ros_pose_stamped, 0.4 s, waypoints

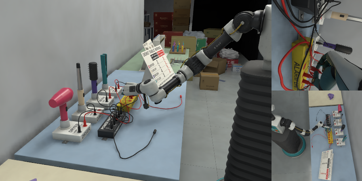R 223 -738 877, -71 -53 -47, 58 -81 3, 0, tips 18 35 106, 19 56 108, 6 45 62, -10 43 56, -22 42 51. Base. Camera 1300 19 1379, -78 -52 -34, -55 83 0
pose: {position: {x: 0.2232, y: -0.7380, z: 0.8771}, orientation: {x: 0.818, y: 0.254, z: -0.486, w: 0.172}}
gripper: {position: 0.0004}
thumb: {thumb_x: 0.0183, thumb_y: 0.0349, thumb_z: 0.1061}
index: {index_x: 0.0185, index_y: 0.0558, index_z: 0.1080}
middle: {middle_x: 0.0065, middle_y: 0.0449, middle_z: 0.0624}
ring: {ring_x: -0.0102, ring_y: 0.0430, ring_z: 0.0559}
little: {little_x: -0.0218, little_y: 0.0417, little_z: 0.0508}
base: {forward: 0.0000, left: 0.0000, turn_left: 0.000}

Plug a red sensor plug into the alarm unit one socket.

pose: {position: {x: 0.2235, y: -0.7380, z: 0.8752}, orientation: {x: 0.819, y: 0.255, z: -0.485, w: 0.173}}
gripper: {position: 0.0000}
thumb: {thumb_x: 0.0183, thumb_y: 0.0409, thumb_z: 0.1031}
index: {index_x: 0.0195, index_y: 0.0487, index_z: 0.1040}
ring: {ring_x: -0.0104, ring_y: 0.0433, ring_z: 0.0558}
little: {little_x: -0.0214, little_y: 0.0417, little_z: 0.0508}
